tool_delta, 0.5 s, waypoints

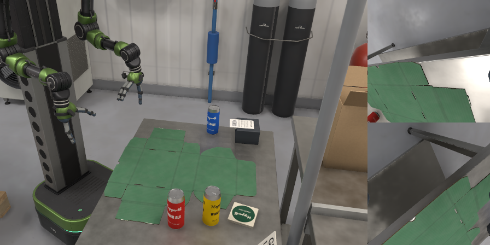R -436 810 1283, 38 86 34, 44 -50 75, 126, tips 0 -75 146, 12 74 147, -12 74 147. L -256 809 1539, -19 86 -47, 55 49 67, 126, tips 0 75 145, 12 -74 147, -12 -74 147. Base. Camera 943, 1 52 85, 100 -1 0

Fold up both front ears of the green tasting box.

R500501500500500500500i500500500m500500500 L500501500500500500500 B510469535
